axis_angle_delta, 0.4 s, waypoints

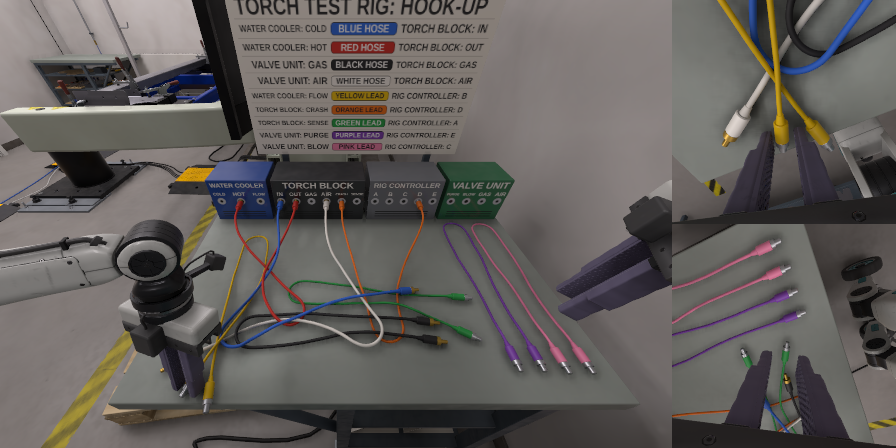R 339 -341 181, 11 17 -98, -84 53 0, 27. L 300 242 17, -28 9 -96, -32 -95 0, 23. Base. Head -2 41. Camera 155 -2 487, 76 -2 -65, -3 -100 0

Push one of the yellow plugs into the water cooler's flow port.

right position: 0.0 0.0 0.0
left position: 0.9 -0.3 0.0; rotation: -0.09 -0.99 -0.12 0.2
base: 0.0 0.0 0.0
